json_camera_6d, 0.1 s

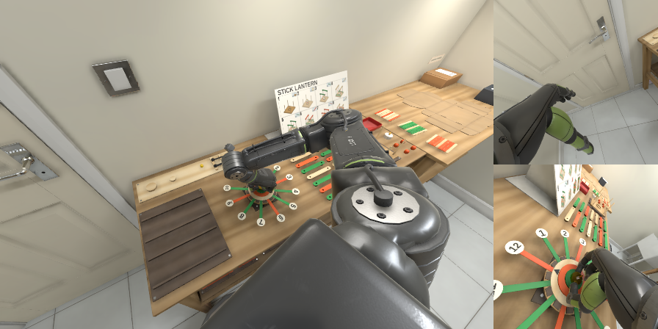R 56 91 691, 0 66 75, 92 -29 26, 11, tips 17 29 107, 18 64 108, 6 45 63, -10 42 56, -22 42 51. L -571 304 78, 0 67 74, 66 56 -51, 96, tips 15 12 123, 21 -106 124, 4 -106 125, -13 -107 122, -28 -104 102. Base. Head -41 48. Camera 606, 0 -67 -74
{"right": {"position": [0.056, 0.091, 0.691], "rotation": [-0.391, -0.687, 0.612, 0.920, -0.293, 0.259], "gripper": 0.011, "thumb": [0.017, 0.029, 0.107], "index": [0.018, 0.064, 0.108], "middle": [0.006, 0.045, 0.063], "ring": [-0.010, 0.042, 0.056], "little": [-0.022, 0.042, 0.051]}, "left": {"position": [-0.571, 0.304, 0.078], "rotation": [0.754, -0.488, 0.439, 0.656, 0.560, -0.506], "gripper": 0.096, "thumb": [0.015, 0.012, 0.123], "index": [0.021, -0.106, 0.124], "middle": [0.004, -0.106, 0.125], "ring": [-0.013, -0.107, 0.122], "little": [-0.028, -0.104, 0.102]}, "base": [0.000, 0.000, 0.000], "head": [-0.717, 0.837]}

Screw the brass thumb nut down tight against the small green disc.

{"right": {"position": [0.055, 0.092, 0.690], "rotation": [-0.309, -0.710, 0.633, 0.951, -0.233, 0.203], "gripper": 0.014, "thumb": [0.017, 0.026, 0.107], "index": [0.018, 0.067, 0.108], "middle": [0.006, 0.044, 0.063], "ring": [-0.011, 0.043, 0.056], "little": [-0.022, 0.042, 0.051]}, "left": {"position": [-0.571, 0.305, 0.078], "rotation": [0.754, -0.488, 0.439, 0.656, 0.560, -0.506], "gripper": 0.096, "thumb": [0.015, 0.012, 0.123], "index": [0.021, -0.106, 0.124], "middle": [0.004, -0.106, 0.125], "ring": [-0.013, -0.107, 0.122], "little": [-0.028, -0.104, 0.102]}, "base": [0.000, 0.000, 0.000], "head": [-0.716, 0.837]}
